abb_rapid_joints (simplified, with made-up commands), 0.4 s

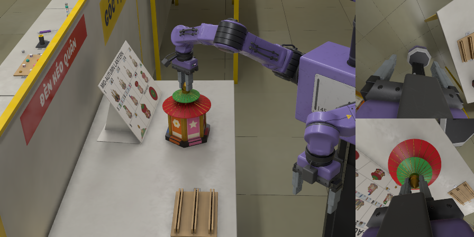R joints 126 7 -82 112 82 -79 89, 220 -614 229, 0 0 -100, -7 100 0, 25. L joints 144 25 38 90 -14 -90 62, 528 181 327, 0 0 -100, 0 -100 0, 94. Torso joints 815. Base. Camera 1454 718 1239, -56 -63 -54, -73 69 -5
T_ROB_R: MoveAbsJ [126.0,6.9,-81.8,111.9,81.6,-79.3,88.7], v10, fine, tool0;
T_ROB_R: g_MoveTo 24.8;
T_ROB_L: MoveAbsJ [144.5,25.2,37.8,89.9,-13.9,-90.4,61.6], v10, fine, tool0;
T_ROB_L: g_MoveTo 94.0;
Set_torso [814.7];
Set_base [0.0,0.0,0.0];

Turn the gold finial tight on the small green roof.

T_ROB_R: MoveAbsJ [124.6,6.8,-82.2,111.9,83.4,-80.4,120.2], v20, fine, tool0;
T_ROB_R: g_MoveTo 0.4;
T_ROB_L: MoveAbsJ [144.4,25.1,37.8,89.8,-13.8,-90.4,61.6], v10, fine, tool0;
